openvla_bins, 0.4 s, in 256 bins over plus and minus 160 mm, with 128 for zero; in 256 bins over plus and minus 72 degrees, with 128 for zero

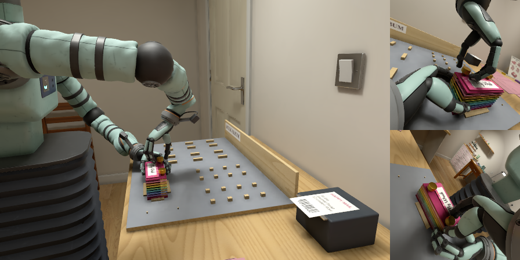R -112 87 828, 3 96 28, -84 17 -51, 30, tips 13 18 105, 20 60 106, 5 60 105. L -129 133 846, 19 57 -80, -98 8 -17, 58, tips 13 -4 104, 18 -74 105, 3 -74 105. Base. Camera 392, -4 -96 -27

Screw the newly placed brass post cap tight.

128 128 128 124 52 107 94 128 128 128 128 128 128 128 128 128 128 128 128 128 128 128 181 128 128 128 128 128 128 128 128 128 128 128 128
